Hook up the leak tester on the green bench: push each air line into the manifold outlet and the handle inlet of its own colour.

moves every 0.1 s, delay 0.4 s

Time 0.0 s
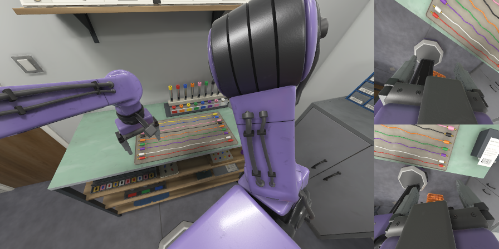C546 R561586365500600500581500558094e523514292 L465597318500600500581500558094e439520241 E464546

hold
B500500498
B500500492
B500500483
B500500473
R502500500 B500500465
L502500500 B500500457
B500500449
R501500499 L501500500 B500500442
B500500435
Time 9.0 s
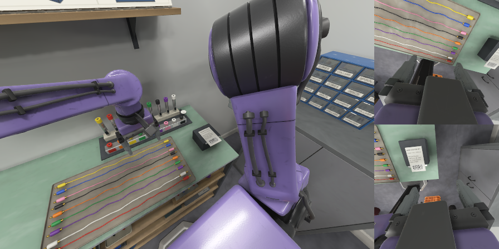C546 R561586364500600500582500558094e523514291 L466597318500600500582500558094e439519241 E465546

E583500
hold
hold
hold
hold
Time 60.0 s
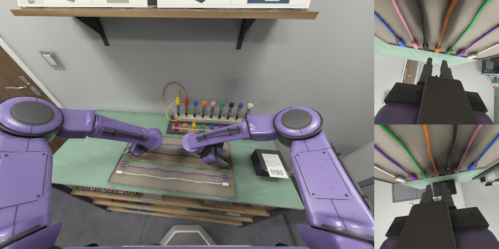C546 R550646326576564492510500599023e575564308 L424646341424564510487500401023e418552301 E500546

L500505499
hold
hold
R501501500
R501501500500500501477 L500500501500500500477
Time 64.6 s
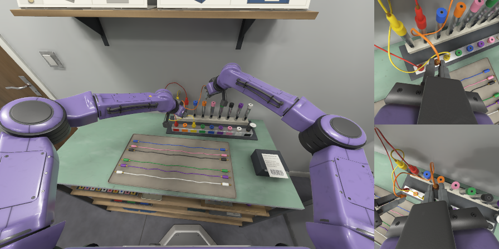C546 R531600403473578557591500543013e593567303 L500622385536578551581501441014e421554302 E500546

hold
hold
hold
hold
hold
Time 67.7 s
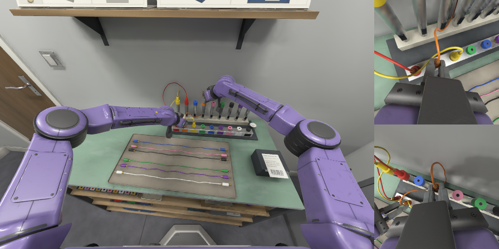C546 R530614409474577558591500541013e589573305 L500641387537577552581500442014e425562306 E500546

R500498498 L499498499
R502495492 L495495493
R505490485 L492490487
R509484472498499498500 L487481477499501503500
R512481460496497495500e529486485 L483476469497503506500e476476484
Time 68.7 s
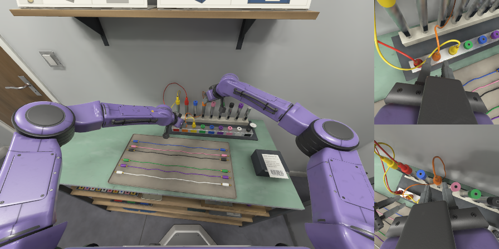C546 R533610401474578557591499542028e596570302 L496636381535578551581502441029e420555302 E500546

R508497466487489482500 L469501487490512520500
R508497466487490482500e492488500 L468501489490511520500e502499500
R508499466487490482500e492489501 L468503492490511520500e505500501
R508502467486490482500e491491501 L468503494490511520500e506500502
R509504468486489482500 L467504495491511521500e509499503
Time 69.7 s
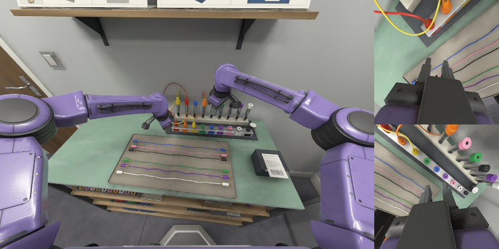C546 R540606372506597523569480569028e595558300 L473632367499597523553520417029e418549299 E500546

R510523479486490482500 L467501497491510520500e509502504
R509524482487489482500 L467501497491511520500
R509525484487489482500e481507509 L467501497491511520500
R508525487487489483500e481510509 L467501497491511520500
R508525488487490483500e478511510 L468501497491511520500
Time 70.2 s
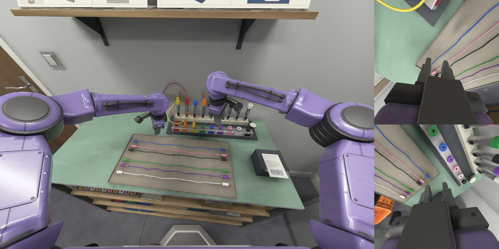C546 R544612361528596507552479583028e591555301 L459633366474596513533521408029e422549300 E500546

R508525490487490483500e477510509 L468501498491511520500
R508526490488490483500e477512509 L468503498491511520500
R507526491488490483500 L469505498491511520500
R507527492488490483500 L469508498492510519500
R506530493489491485500 L472514498493509517500
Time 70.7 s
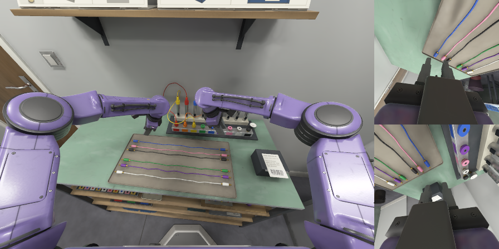C546 R548623353553584495531486594028e582559305 L444633364446584507510514401029e426550302 E500546

R505533493491493488500 L475520499495507513500
R503533495495495493500e491525505 L482525499497504508500
R501529497 L490525499
R501519499 L497517499
hold
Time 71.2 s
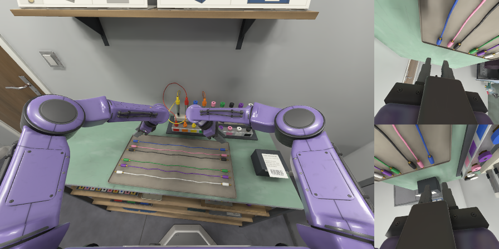C546 R551633350571569491517496599028e573564308 L432636364428569507494503400029e429553304 E500546

hold
hold
L500500500
hold
R502504500500500500495 L499504501499501500495
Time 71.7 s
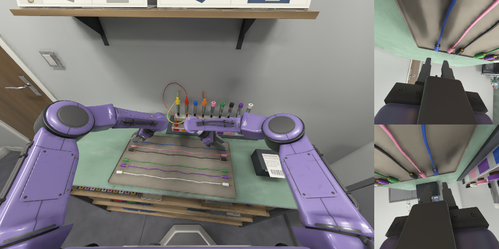C546 R552644349576564491512500599028e571571309 L428644363423564508490500400029e430558306 E500546

R505511501 L496510503e495510502
R508519501 L493517504499502500500
R508523502 L493522505
R506524501 L495523503500502500500
R503520501 L498520502
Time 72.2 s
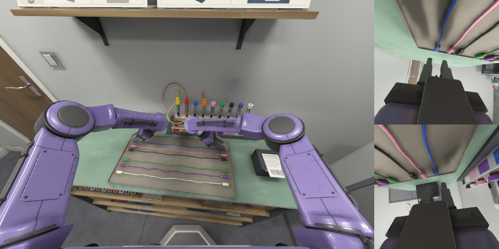C546 R552644349576564491512500599023e571571309 L428645364424564508490500401024e430558306 E500546

R501515500 L499514500
hold
R500503499
hold
R501501500500500500476 L501500500500500500477
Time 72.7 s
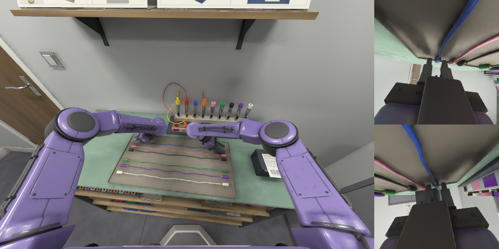C546 R555654349576564491512500599023e571578309 L425653365424564509488499401024e429564307 E500546

hold
hold
R500501500
hold
hold
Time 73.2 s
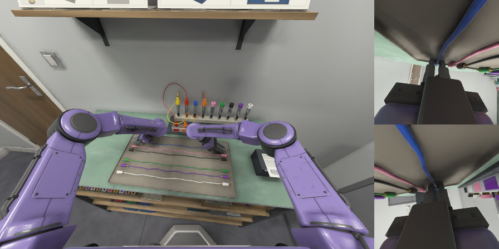C546 R555655350576564491512500599013e571579310 L425655365424564509487500401013e430565308 E500546

R498493500e503498500 L502492500
R496484500500500501500 L505483499500499499500
R493472501502501504500 L509471497502497497500e494480494
R490464501503503506500 L511464495505494494500
R488461501506505510500 L513461494508491490500
R487461501507506512500 L513461495510489488500
R488463501508507514500 L513463495511487486500
R487464501508507515500e521478492 L514464495511487486500
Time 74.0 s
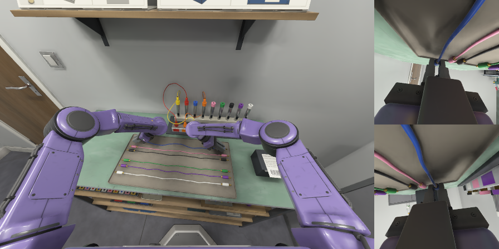C546 R553649350575566491513499599013e573574309 L427649364425565509489501401013e428560306 E500546

R487464502509507516500e522482492 L514463496511486485500
R487464502509507515500 L514464496511487485500
R488465502508506514500 L513465496511487486500e483480483
R489468501507506513500 L512468496510488487500
R491472501506505510500 L509472497507491490500
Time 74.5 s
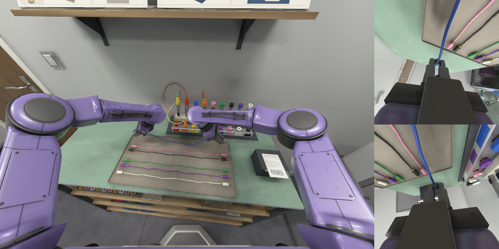C546 R548633350560579493522492597013e580563306 L433633362437577508507516402013e423547300 E500546

R493478501504503507500 L507478498505494493500
R496486501502502504500 L505486499
R498493501
hold
hold
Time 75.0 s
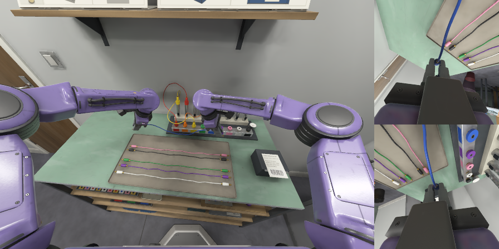C546 R544621351545589498532486594013e586557303 L438620361450586510526526407013e418540294 E500546

hold
hold
hold
B500500495
B500500481
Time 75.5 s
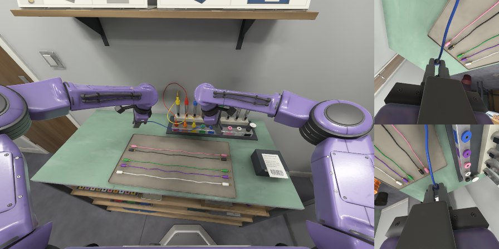C546 R542617351542591499534486593013e586555302 L439616361452587511529528408014e417539293 E500546

L501499500 B500500462
R502500500 B500500446
R504500500 L504499500 B500500440
R503500499 L503499500 B500500444
B500500457
B500500477
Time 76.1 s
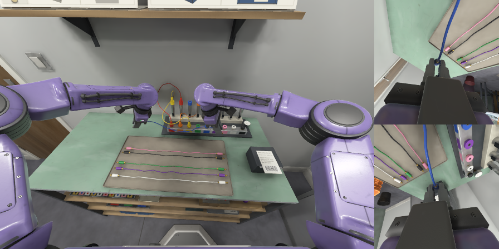C546 R543617351542591498534486593013e585555304 L439617361452587511529527408014e417539291 E500546

R497499500
R496499500 L496501499
hold
R500500500
L501499500
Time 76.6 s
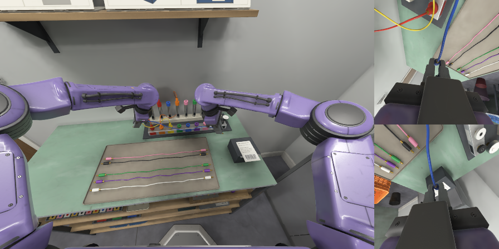C546 R542617351541591499534486593013e586555302 L439616361451587511529528408014e417539293 E500546

hold
hold
hold
hold
R494498505501501502500 L505497505501499498500
